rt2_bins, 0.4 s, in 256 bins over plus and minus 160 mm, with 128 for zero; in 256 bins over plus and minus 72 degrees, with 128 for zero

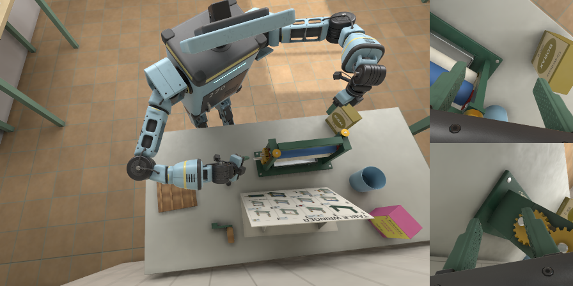R 421 -130 986, 2 70 -71, -45 64 62, 48. L 498 299 1165, 0 1 -100, 15 99 1, 80. Base. Camera 577 -403 1962, -31 21 -93, 60 80 -2

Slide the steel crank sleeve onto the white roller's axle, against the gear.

0 127 81 126 101 168 103 144 128 128 128 128 128 128 70 128 128 128
